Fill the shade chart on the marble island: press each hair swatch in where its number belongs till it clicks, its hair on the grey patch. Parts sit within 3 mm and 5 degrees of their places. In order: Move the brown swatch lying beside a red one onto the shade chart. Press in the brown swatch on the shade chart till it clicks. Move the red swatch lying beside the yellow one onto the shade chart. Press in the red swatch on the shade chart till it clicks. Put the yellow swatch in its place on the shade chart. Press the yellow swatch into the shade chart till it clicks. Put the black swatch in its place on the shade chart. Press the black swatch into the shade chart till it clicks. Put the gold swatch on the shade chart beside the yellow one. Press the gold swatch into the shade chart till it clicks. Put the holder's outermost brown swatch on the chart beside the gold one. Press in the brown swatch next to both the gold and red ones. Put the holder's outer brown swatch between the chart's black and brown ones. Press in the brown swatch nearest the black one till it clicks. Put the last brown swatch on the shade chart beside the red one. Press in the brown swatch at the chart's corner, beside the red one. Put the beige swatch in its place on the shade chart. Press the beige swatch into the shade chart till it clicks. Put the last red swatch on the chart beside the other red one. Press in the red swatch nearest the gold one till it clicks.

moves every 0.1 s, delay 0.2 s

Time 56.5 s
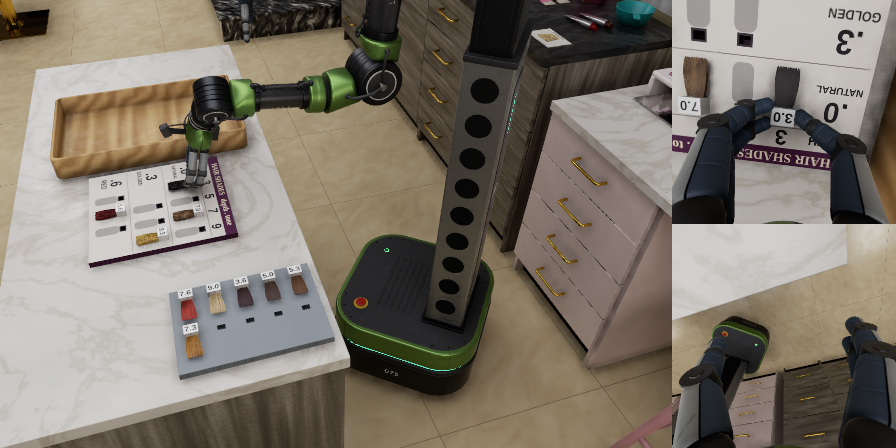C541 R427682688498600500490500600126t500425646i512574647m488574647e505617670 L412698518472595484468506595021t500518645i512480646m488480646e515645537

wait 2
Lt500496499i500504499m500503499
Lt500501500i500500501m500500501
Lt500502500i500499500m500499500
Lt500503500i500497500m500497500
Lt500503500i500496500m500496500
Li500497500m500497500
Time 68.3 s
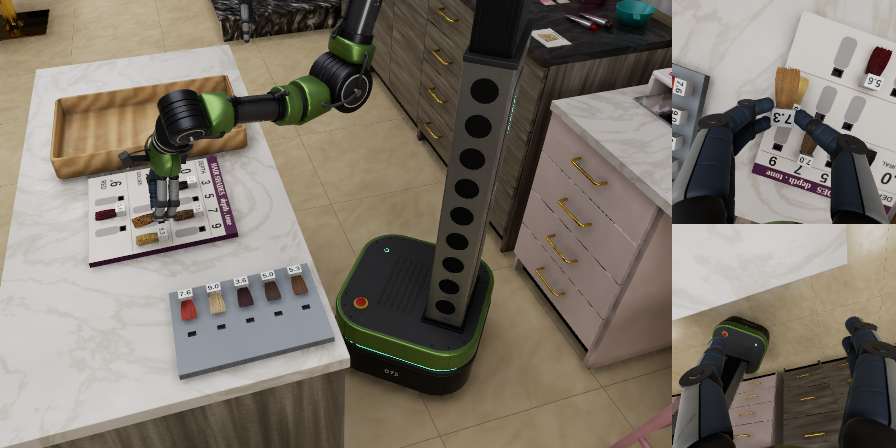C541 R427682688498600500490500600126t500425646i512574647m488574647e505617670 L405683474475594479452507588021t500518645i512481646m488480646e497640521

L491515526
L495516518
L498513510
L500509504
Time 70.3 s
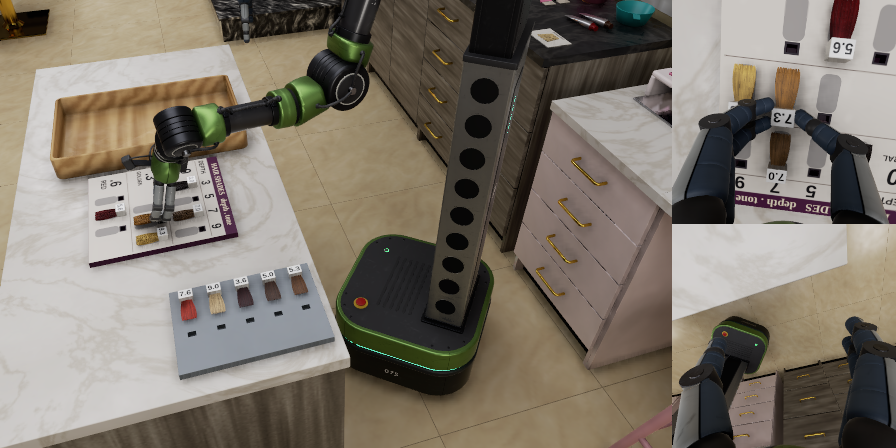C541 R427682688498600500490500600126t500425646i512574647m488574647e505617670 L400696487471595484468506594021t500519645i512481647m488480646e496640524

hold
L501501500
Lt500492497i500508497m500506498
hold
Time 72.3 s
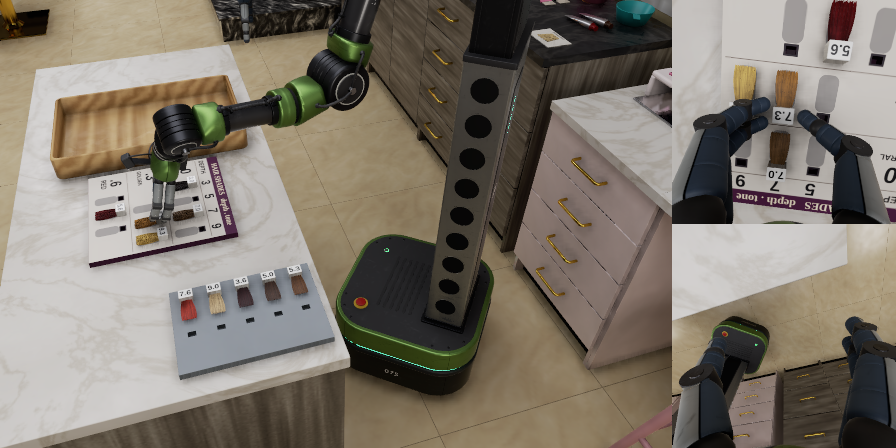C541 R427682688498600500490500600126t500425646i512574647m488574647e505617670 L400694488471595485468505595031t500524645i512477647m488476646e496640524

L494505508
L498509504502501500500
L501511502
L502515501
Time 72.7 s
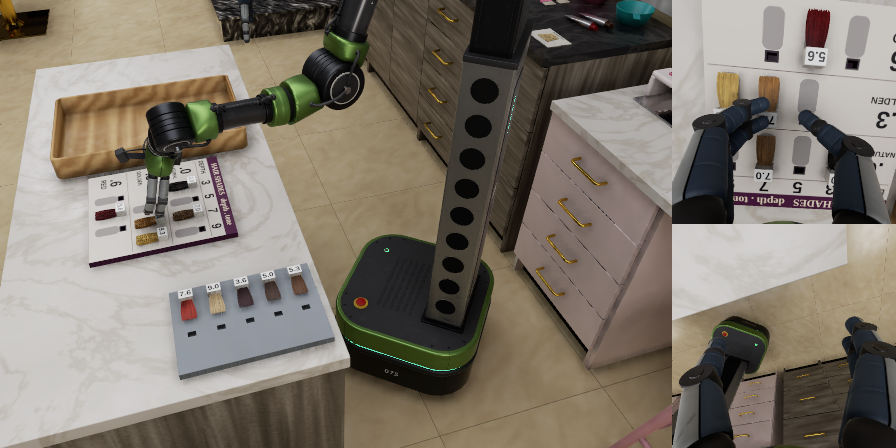C541 R427682688498600500490500600126t500425646i512574647m488574647e505617670 L396694491470595490471501596032t500525645i512476647m488476647e494639523

L501518502501500500500
L502520502
L501519502
Lm500499505
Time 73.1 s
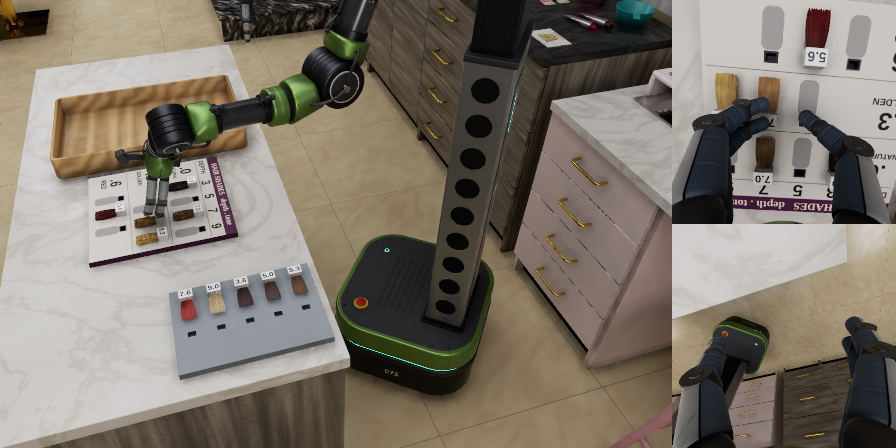C541 R427682688498600500490500600126t500425646i512574647m488574647e504617670 L396695491470595489471501596032t500525645i512476647m488477644e493638523

L502518503
Lm500498506
Lm500498507
L502516503m500498507
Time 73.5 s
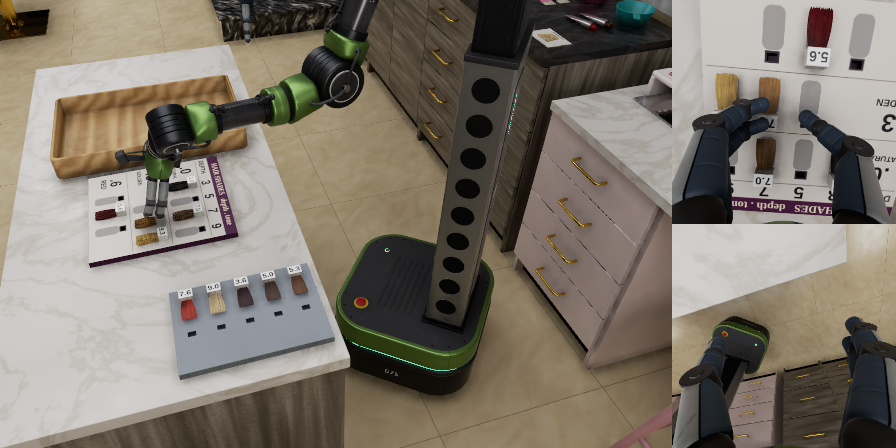C541 R427682688498600500490500600126t500425646i512574647m488574647e504617670 L396695491470595488471503596032t500525645i512476647m488477643e492638523

L502506503m500498508
L502495502m500499505
L505484497503497501500m500500502
L509475489502493501500
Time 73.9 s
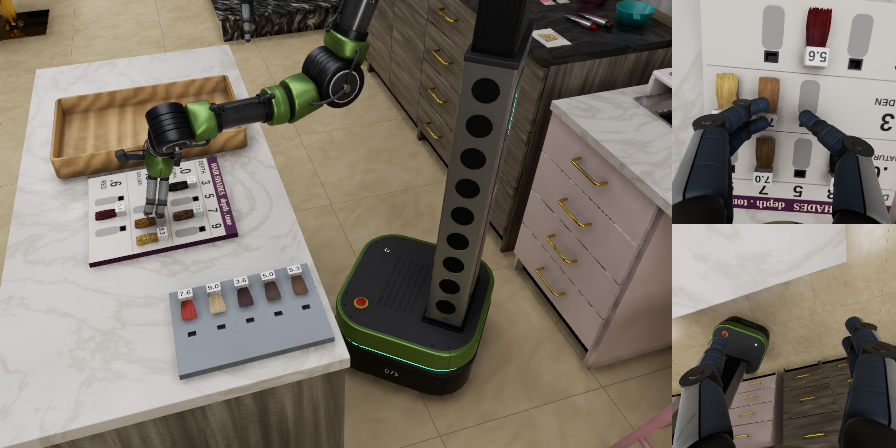C541 R427682689498600500490500600126t500425646i512574647m488574647e504617670 L396694491470595488471503596032t500525645i512476647m488476646e492638523

L516469480501486501500m500501498
L524473474501481501500
L529481470501478501500
L531487468500477501500
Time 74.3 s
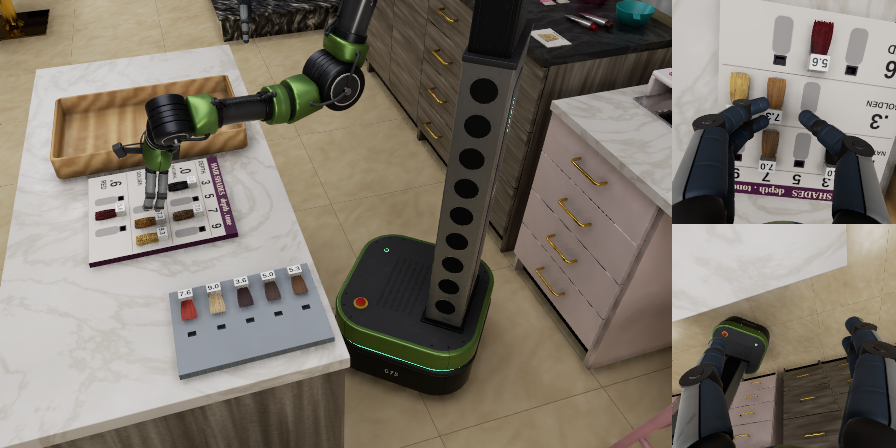C541 R426682688498600500490500600126t500425646i512574647m488574647e505618670 L398688489471595488464501593032t500525645i512476647m488476648e495640523

L532492468501477500500
L532495468501477501500
L534498469502477501500
L536499470502477502500
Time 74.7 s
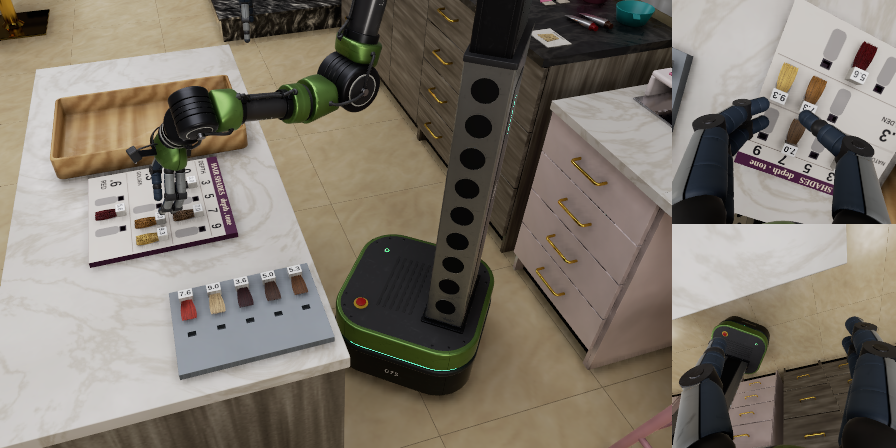C541 R427682688498600500490500600126t500425646i512574647m488574647e505617670 L407683479474595482443500582032t500525645i512476647m488476647e502641524

L538499472502477501500
L538499474502477501500
L538499476501477501500
L538500478501477500500
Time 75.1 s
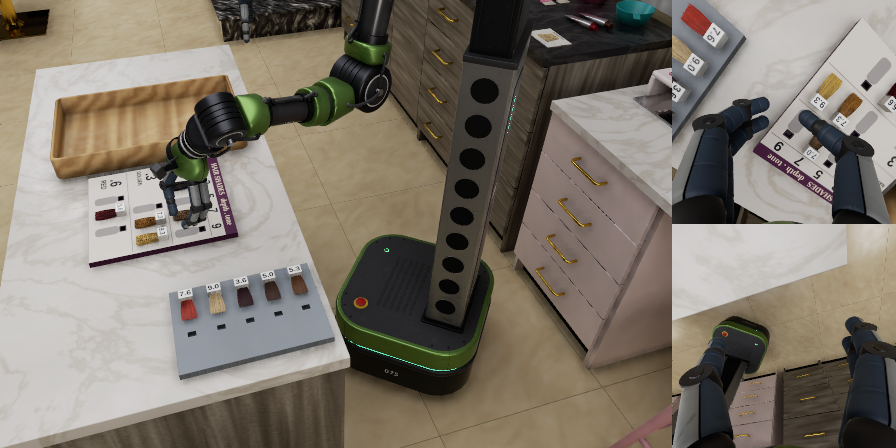C541 R427682688498600500490500600126t500425646i512574647m488574647e505617670 L421682466479595478420496560032t500525645i512476647m488476647e509643526

L538499481500477499500
L539499482500477498500
L539499484499477497500
L539499485499477496500
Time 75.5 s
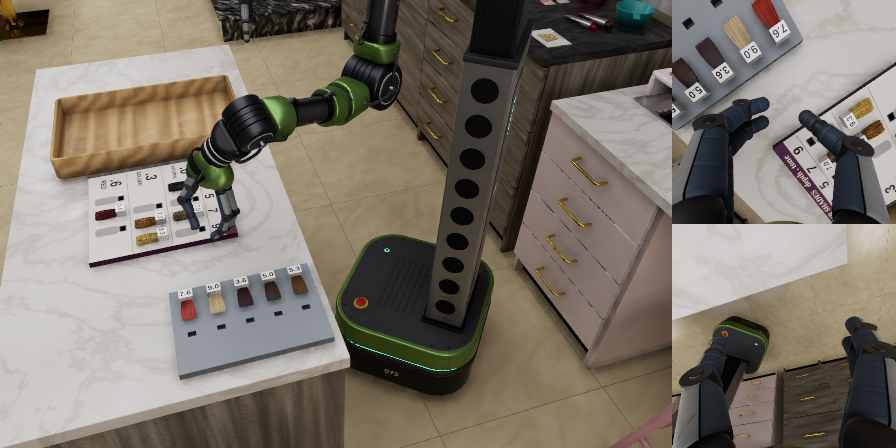C541 R427682688498600500490500600126t500425646i512574647m488574647e505617670 L434682458485596475406495535032t500525645i512476647m488476647e514644530

L539500487499477495500
L539501488499477495500
L540502489499477495500
L541504490499478496500
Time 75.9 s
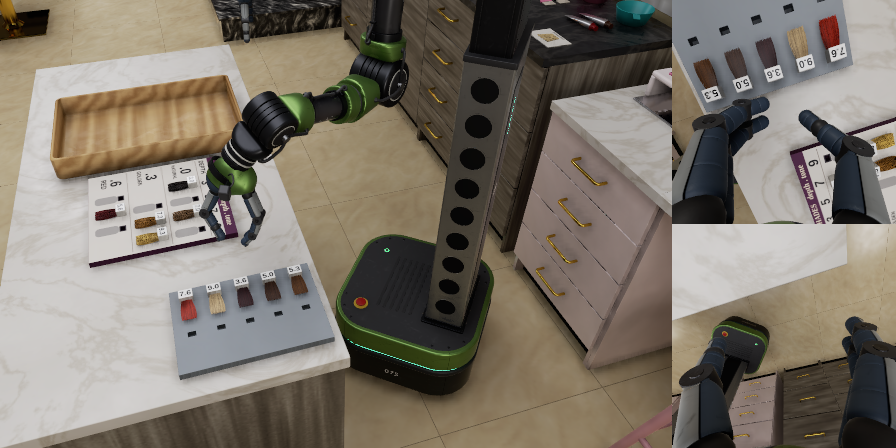C541 R427682688498600500490500600126t500425646i512574647m488574647e505617670 L448682452497596472400499507032t500525645i512476647m488476647e518645534

L541506492500480497500
L540509494500483498500
L536513495500489499500
L530516497500494499500
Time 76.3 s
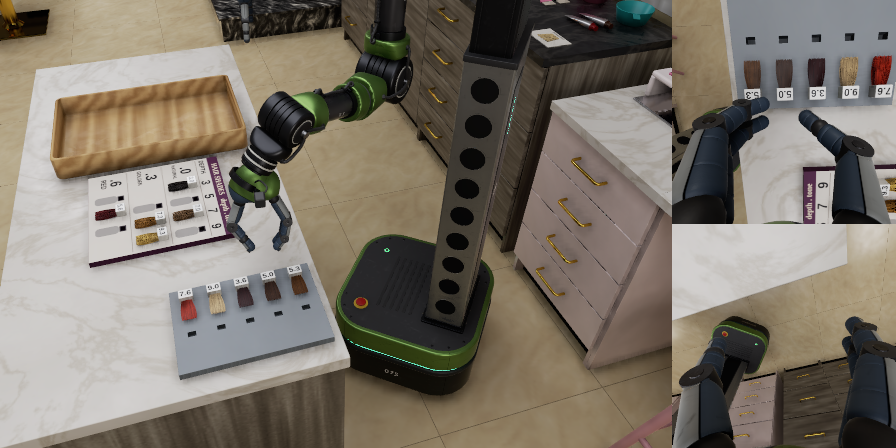C541 R427682688498600500490500600126t500425646i512574647m488574647e504617670 L462683448509596472402504480032t500525645i512476647m488476647e521645538

L521517498
L512515499
L505511500
L502507500
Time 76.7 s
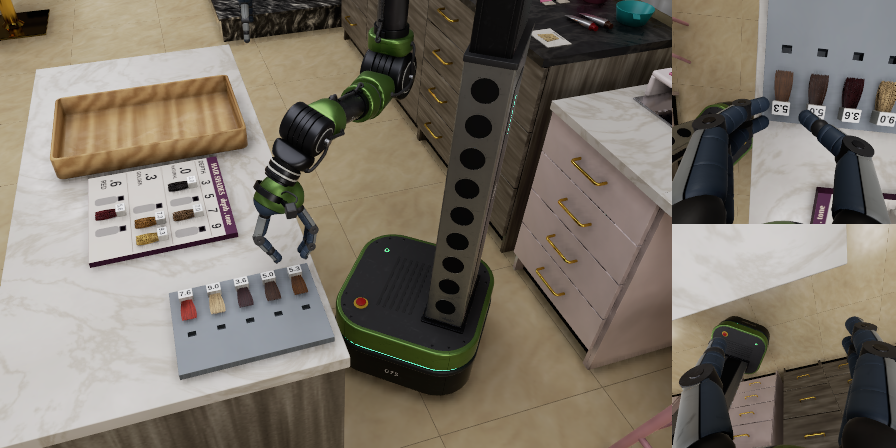C541 R427682688498600500490500600126t500425646i512574647m488574647e504617670 L473688447513596474405505470032t500525645i512476647m488476647e524645541

L501504500
L501502500
hold
hold
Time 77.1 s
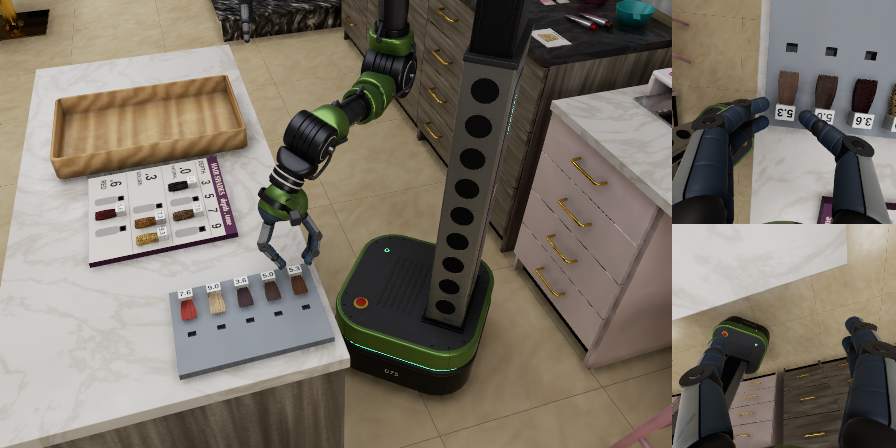C541 R427682688498600500490500600126t500425646i512574647m488574647e504617670 L474692447514595474405505470032t500525645i512476647m488476647e524645542

L501508500
L501515501
L501519501
L501516501
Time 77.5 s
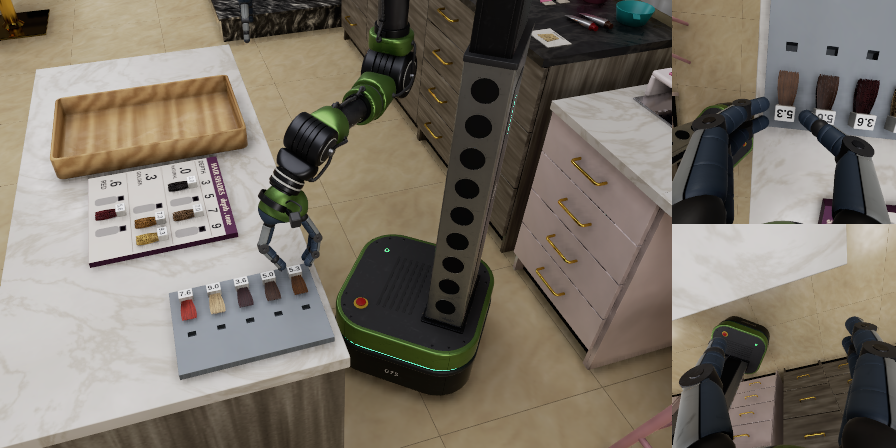C541 R427682688498600500490500600126t500425646i512574647m488574647e504617670 L474694446514595473405505470032t500525645i512476647m488476647e524645542

L501510500
hold
hold
Lt500496500i500504500m500504500
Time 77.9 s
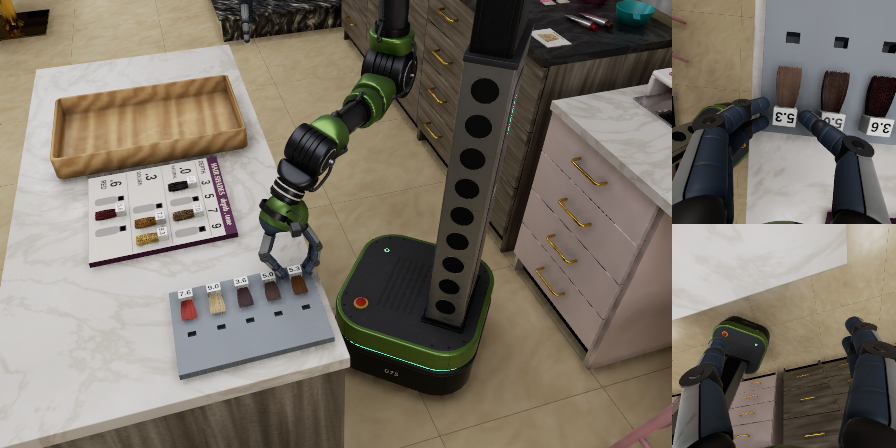C541 R427682688498600500490500600126t500425646i512574647m488574647e504617670 L474698447514595473405505470032t500525645i512476647m488476647e524645543

Lt500495500i500505500m500505500
Li500505500
Lt500496500i500504500m500505500
Lt500499500i500501500m500502500
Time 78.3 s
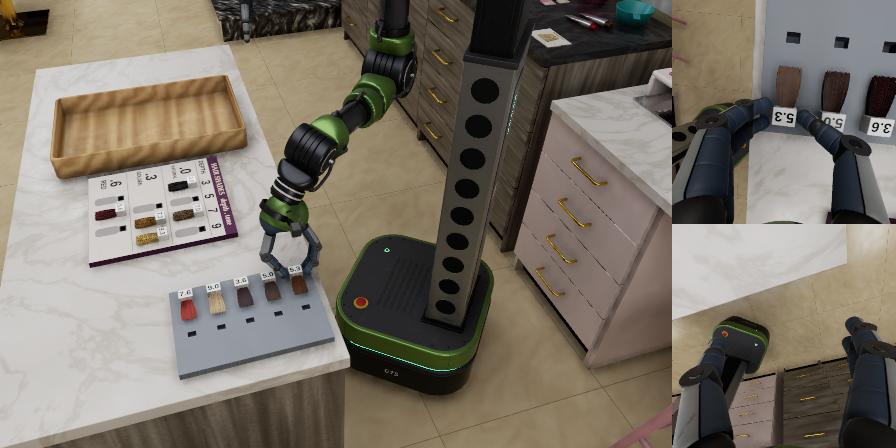C541 R427682688498600500490500600126t500425646i512574647m488574647e504617670 L474698447514595473405506470026t500522645i512479647m488477647e524645542

Lt500495498i500504498m500503499
Lt500491496i500508497m500507498
Lt500487495i500510496m500509497
L501500500t500489496i500510497
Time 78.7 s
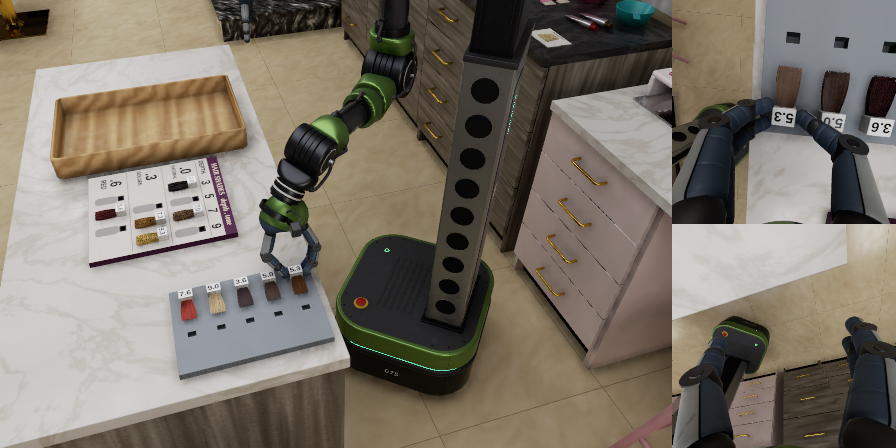C541 R427682688498600500490500600126t500425646i512574647m488574647e504617670 L474699447514595473405506470023t500520645i512481646m488479646e524645542

L501495500m500509498
L501489500
L501481500t500493498i500507498m500505499
L501476500
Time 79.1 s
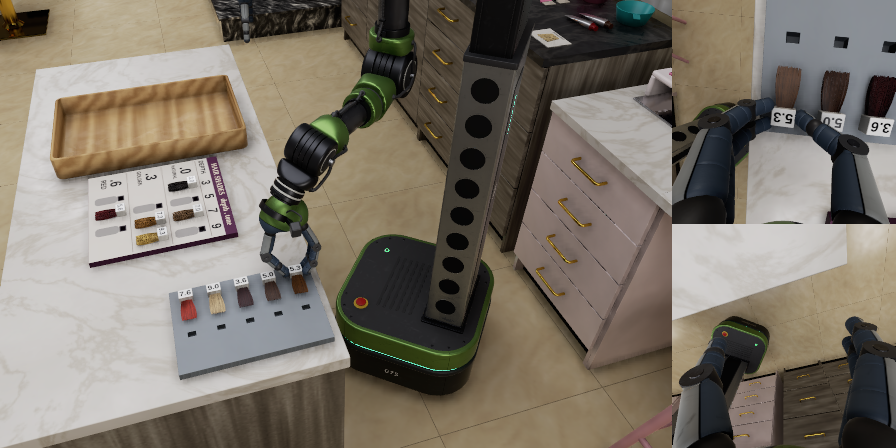C541 R427682688498600500490500600126t500425646i512574647m488574647e504617670 L474698447514595474405505470021t500519644i512481646m488480646e524645542

L501481500
hold
L501497500
hold
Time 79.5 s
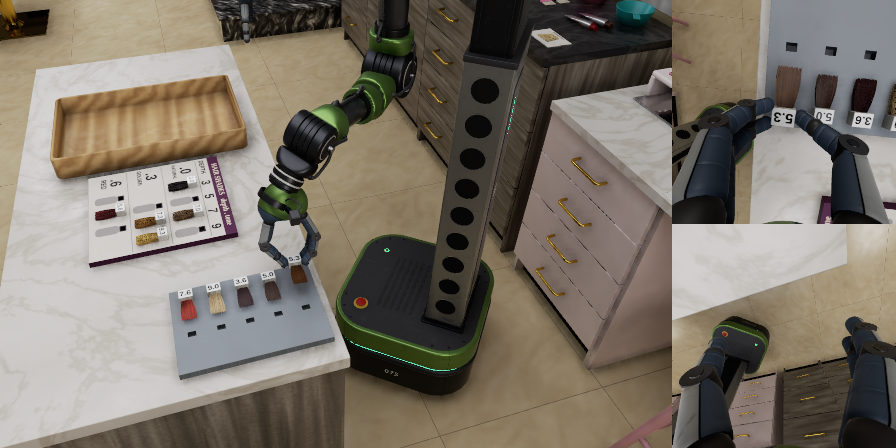C541 R427682688498600500490500600126t500425646i512574647m488574647e504617670 L474691447514595473405505470021t500519645i512481646m488480646e524645542

hold
L496490501500502500500
L489482502500504500500
L477478504500510501500
L468481506500516502500
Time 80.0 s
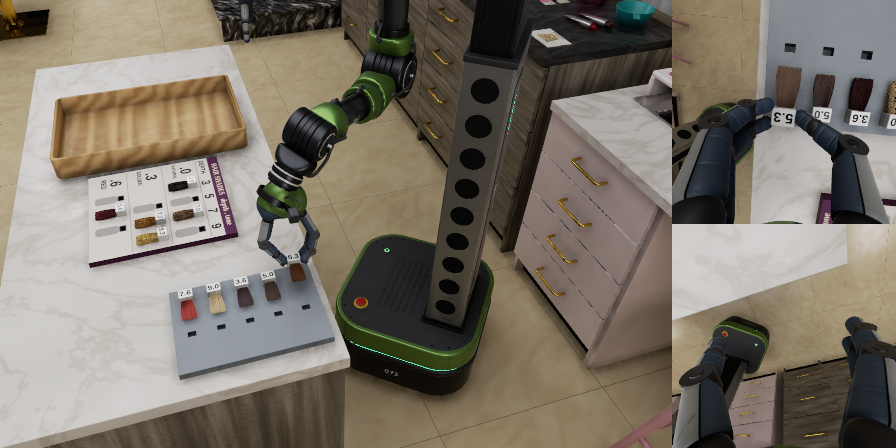C541 R427682688498600500490500600126t500425646i512574647m488574647e504617670 L473689447513595473404505471021t500519645i512481646m488480646e524645542

L461486507500521503500
L459490509501523503500
L459494511501523504500
L460496513501523505500
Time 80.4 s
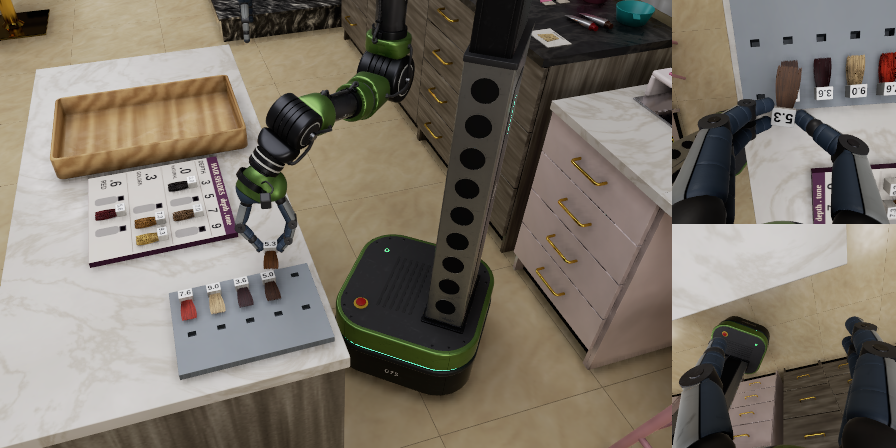C541 R427682688498600500490500600126t500425646i512574647m488574647e504617670 L461683449506596471401503490021t500519645i512481646m488480646e522645538

L461497514501523505500
L461498516501523504500
L461499518501523503500
L461499520500523502500
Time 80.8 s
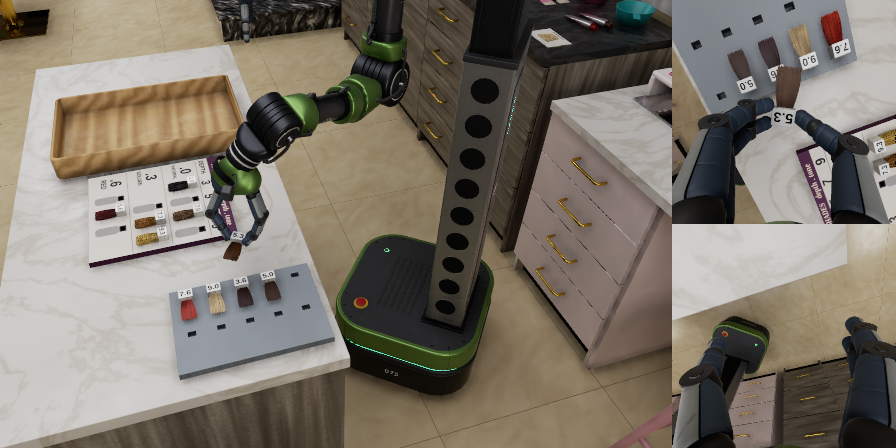C541 R427682688498600500490500600126t500425646i512574647m488574647e505617670 L446682454493596472402499519021t500519645i512481646m488480646e518645534

L462499521499523501500
L463499523499523500500
L463499526498523499500
L464499528498523498500
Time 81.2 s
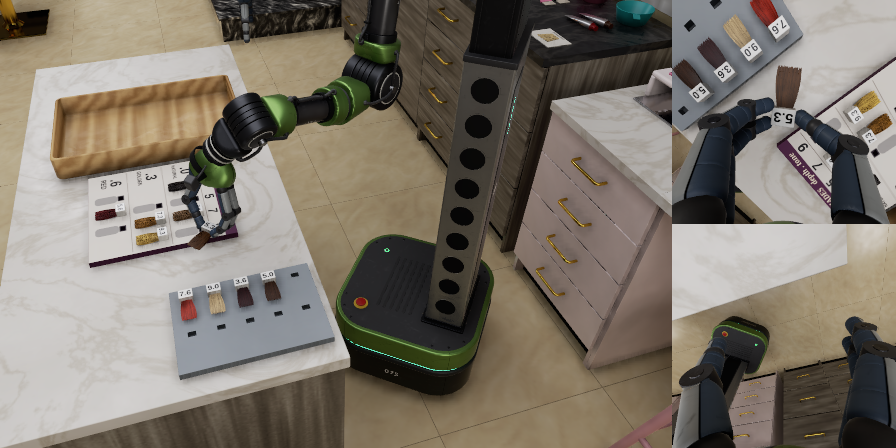C541 R427682688498600500490500600126t500425646i512574647m488574647e505617670 L432682461485596475411498546021t500519645i512481646m488480646e514644530

L465499531498523497500
L466499532498523497500
L467499534497523497500
L469500535497523498500
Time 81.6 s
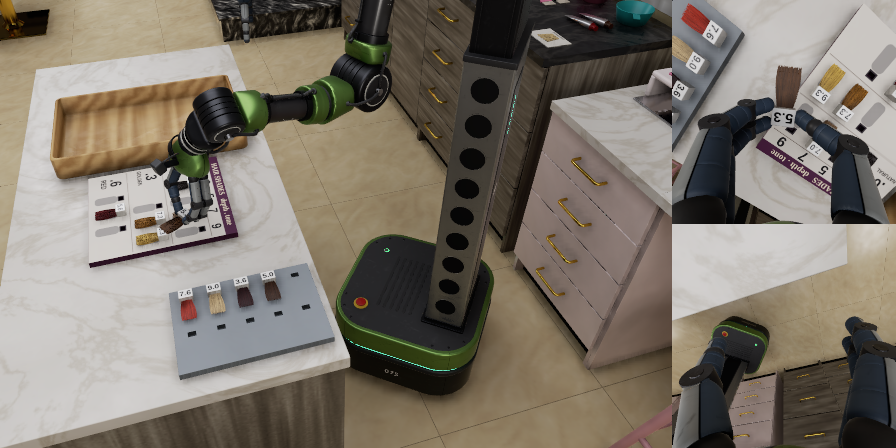C541 R427682688498600500490500600126t500425646i512574647m488574647e505617670 L420682469481595477425501566021t500519645i512481646m488480646e508643527

L470501537498523498500
L472503538499523499500
L474505538500521499500
L478508536500517500500
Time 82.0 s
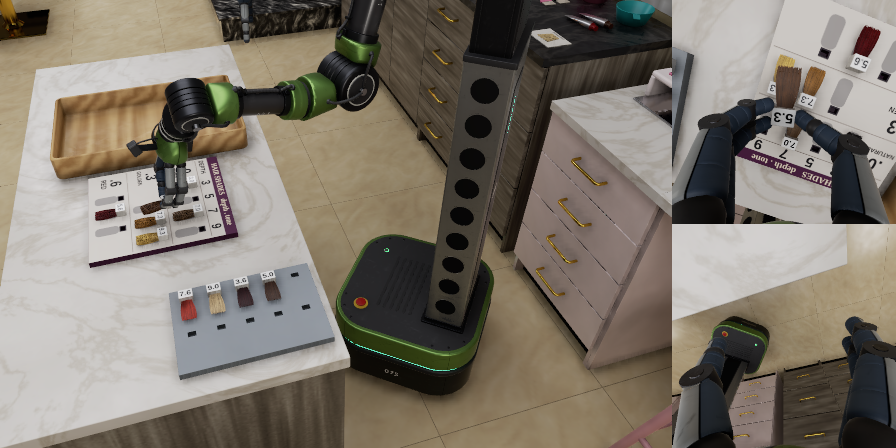C541 R427682688498600500490500600126t500425646i512574647m488574647e505617670 L407683484478595480450506586021t500519645i512481646m488480646e501641525

L481512532500511500500
L486515527
L491515519
L496513511
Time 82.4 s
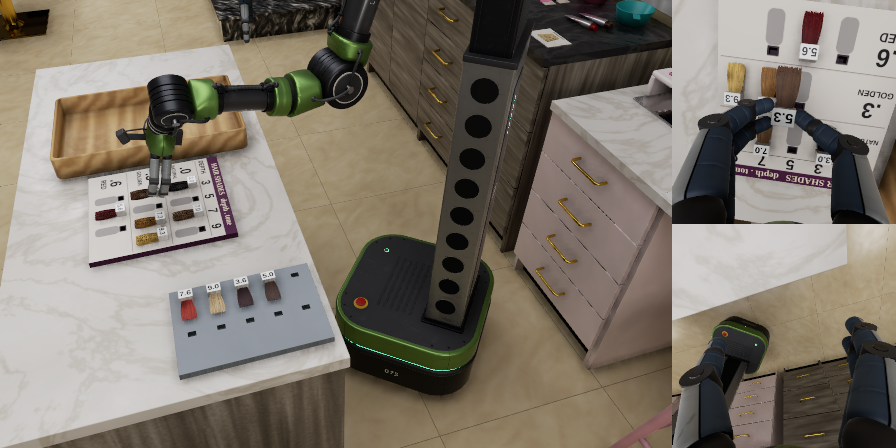C541 R427682688498600500490500600126t500425646i512574647m488574647e505617670 L398686496475595484467507594021t500519645i512481646m488480646e496640526

L499510504
L501507501
hold
hold
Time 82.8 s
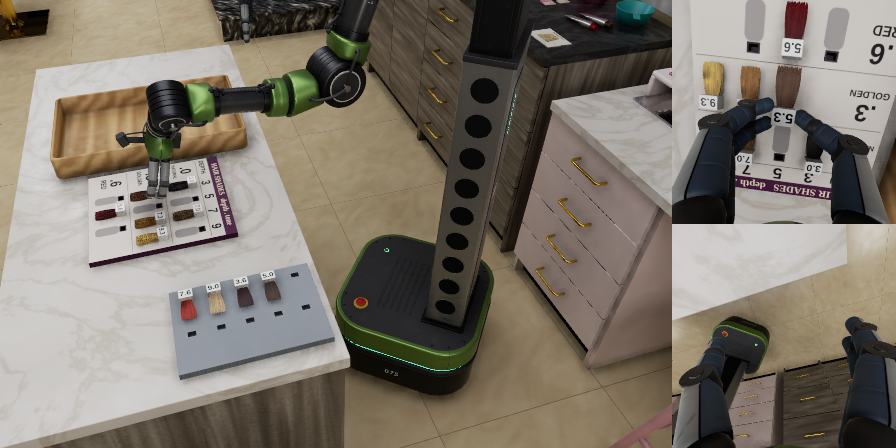C541 R427682688498600500490500600126t500425646i512574647m488574647e505617670 L396691500475596484468507594021t500519645i512481646m488480646e495640527

L501500501
hold
hold
hold
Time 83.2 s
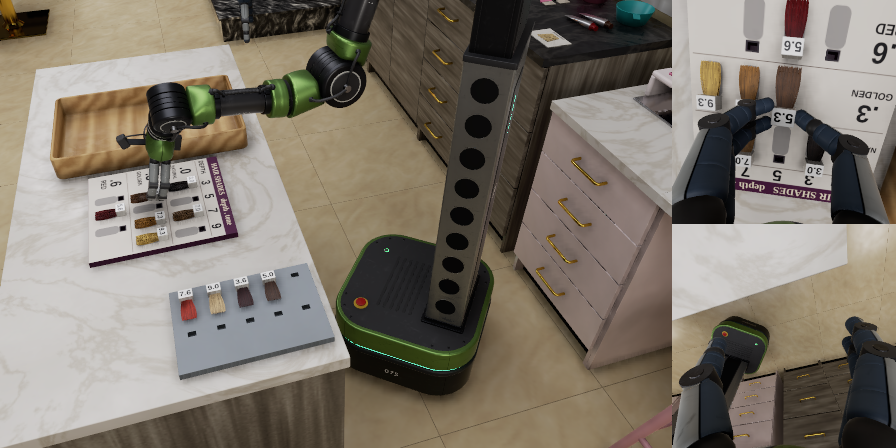C541 R427682688498600500490500600126t500425646i512574647m488574647e505617670 L396692500475596484468507594021t500519645i512481646m488480646e495640527

L501504500
L501509500499500500500
L501512501
L501510501
L502508501499499500500
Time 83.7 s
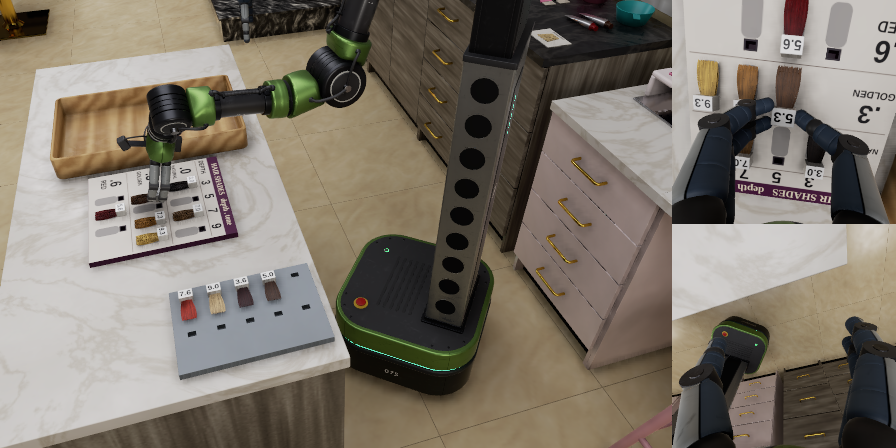C541 R427682688498600500490500600126t500425646i512574647m488574647e505617670 L396694500475595484468507594021t500519645i512481646m488480646e495640527

L501506500
L501506500
L501505500
L501503500
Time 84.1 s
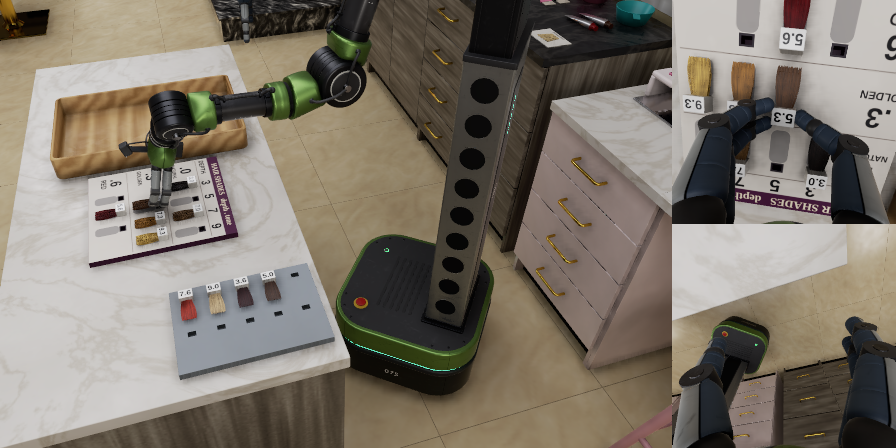C541 R427682688498600500490500600126t500425646i512574647m488574647e505617670 L396697500475595483467508594021t500519645i512481646m488480646e495640528

Lt500494498m500506498
Lt500493498i500508498
Lt500492497i500509497m500507497
Lt500490497i500510497m500508497
Lt500492498i500508498m500506498
Lt500498500i500503500m500502500
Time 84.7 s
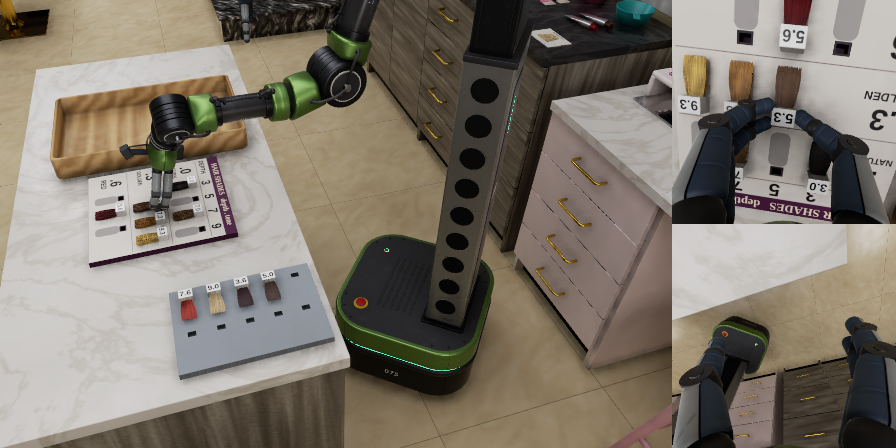C541 R427682688498600500490500600126t500425646i512574647m488574647e505617670 L396699500475595483467509594021t500519644i512481646m488480646e495640528

Lt500501500i500499500m500499500
Lt500502500i500498500m500498500
Lt500503500i500497500m500497500
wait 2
Lt500503500
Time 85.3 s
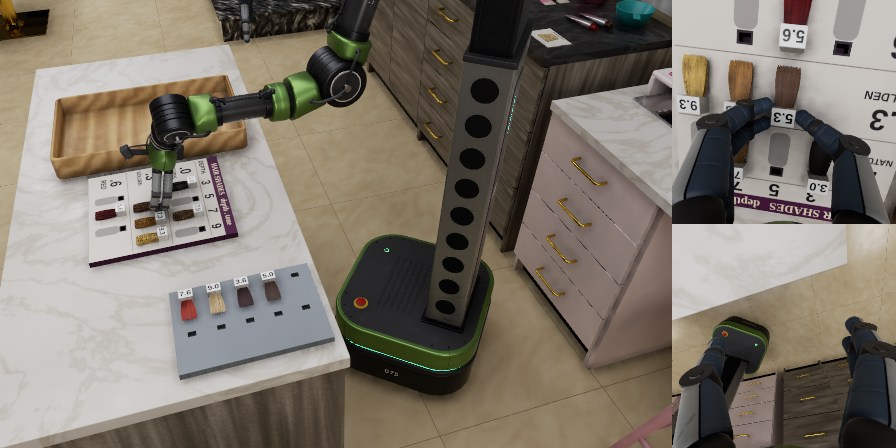C541 R427682688498600500490500600126t500425646i512574647m488574647e505617670 L396699500475595483467508594025t500521645i512479647m488478646e495640528

L501498501
L501490501
L501482501
L497482505502502501500i500499500
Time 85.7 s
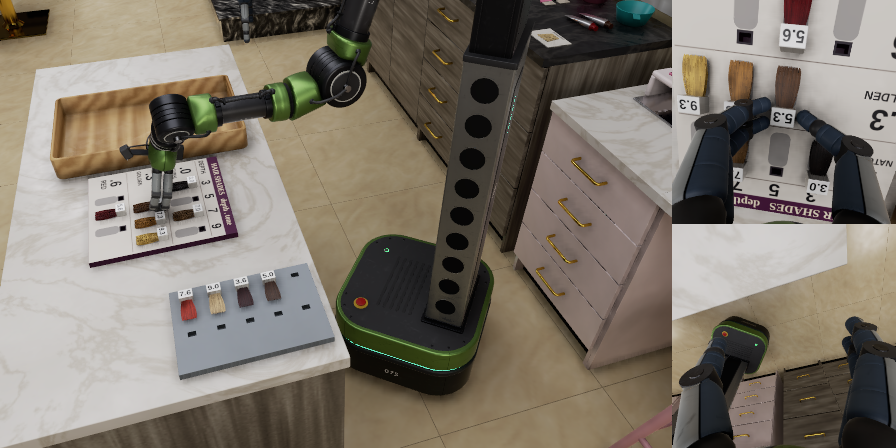C541 R427682688498600500490500600126t500425646i512574647m488574647e505617670 L396698500475595483467508594029t500523645i512478647m488477646e495640528

L494489509505503502500t500501501
L491496512506503502500i500499500m500499501
L491500511506503502500i500499500
L493504508
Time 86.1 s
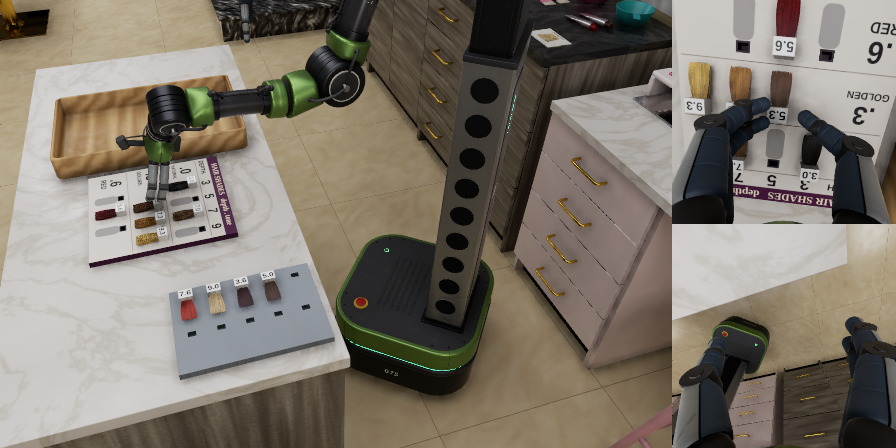C541 R427682688498600500490500600126t500425646i512574647m488574647e505617670 L395694502474595486469505595030t500524645i512477647m488477646e495640527

L498508504503501501500
L501512502
L502515501
L502518501
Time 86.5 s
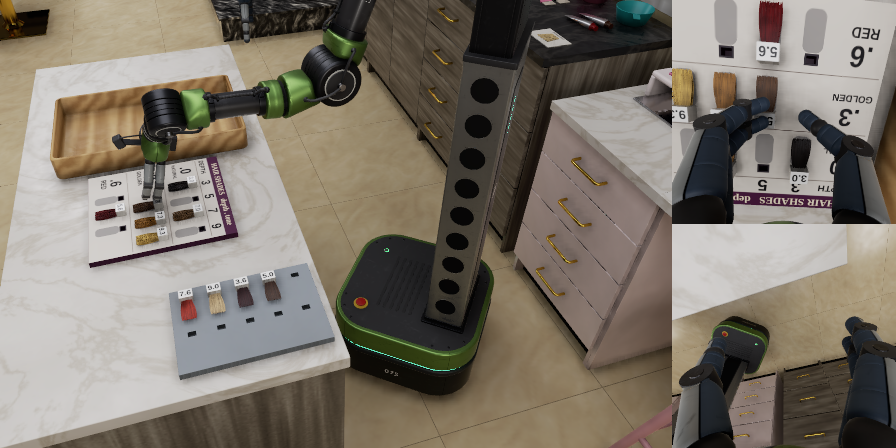C541 R427682688498600500490500600126t500425646i512574647m488574647e505617670 L392694504472596491471500596032t500525646i512476647m488476646e493639527

L501520501
L501520502
Lm500499505
Lm500498506
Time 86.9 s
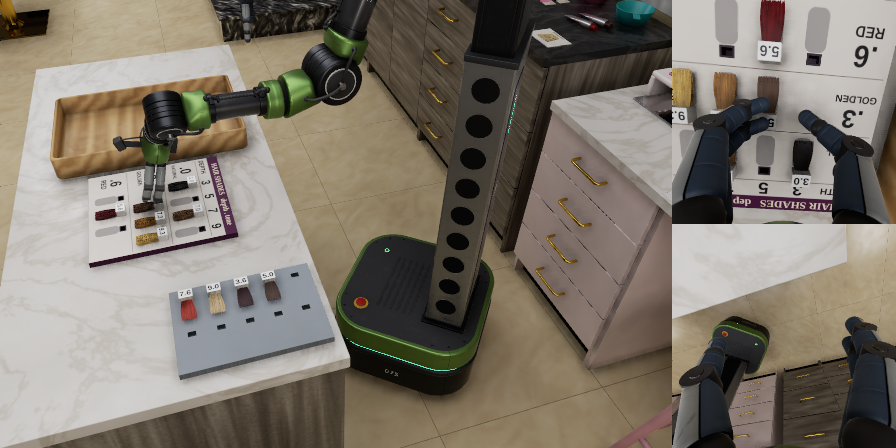C541 R427682688498600500490500600126t500425646i512574647m488574647e504617670 L392695504472595490471501596031t500525646i512476647m488477643e492639526

hold
Lm500498507
L502516502m500498507
L502506502m500498508
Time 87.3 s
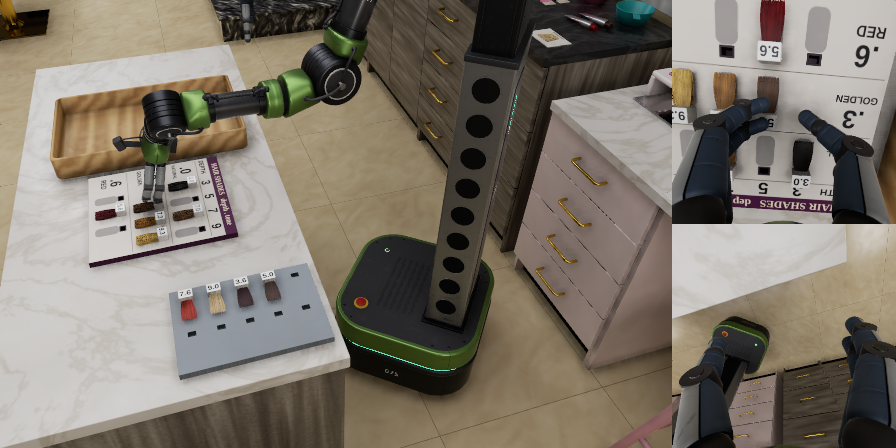C541 R427682688498600500490500600126t500425646i512574647m488574647e504617670 L392695504472595489471502596032t500525646i512476647m488476643e491639526

L502495501m500499505
L505484497503497501500
L510475491502493501500
L518469483501487502500m500501499
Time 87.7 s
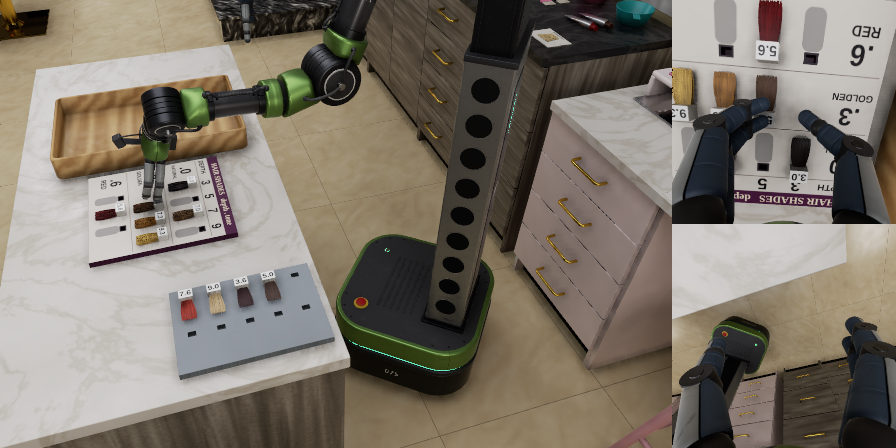C541 R427683689498600500490500600126t500425646i512574647m488574647e504617670 L392694505473596490471501596032t500525646i512476647m488475649e492639527

L526472477500482501500m500501498
L531480472500478501500
L532487470501477501500
L532493469501477501500
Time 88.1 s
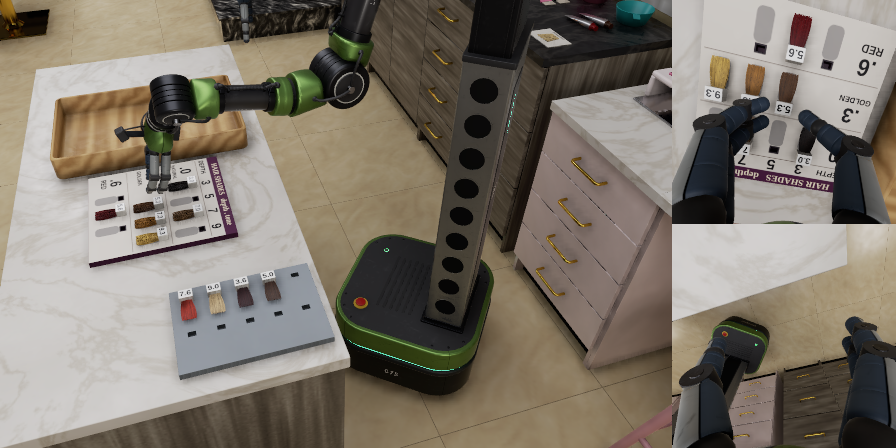C541 R427682688498600500490500600126t500425646i512574647m488574647e505618670 L398685498474596487455500590032t500525646i512476647m488476648e497641527

L532496468502477502500
L533498468502477502500
L535499468502477502500
L536499469502477502500
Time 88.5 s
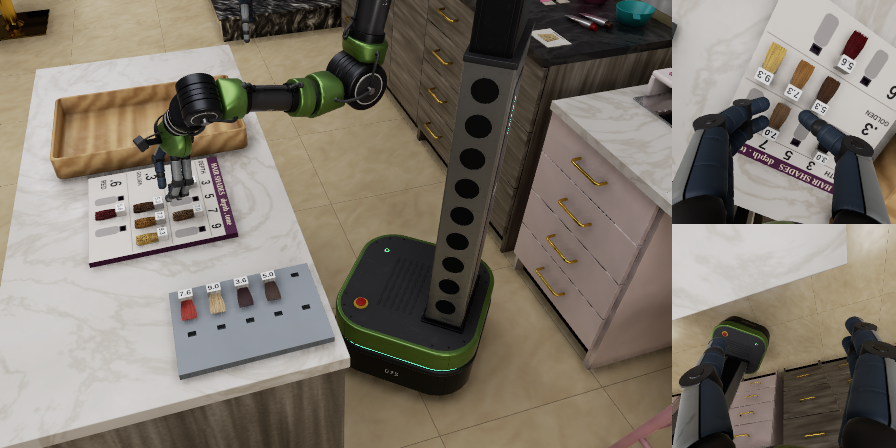C541 R427682688498600500490500600126t500425646i512574647m488574647e505617670 L409682487477596482432497573032t500525646i512476647m488476647e506643529

L535499469502477501500
L535500470501477501500
L534500471501477500500
L534500472500477499500
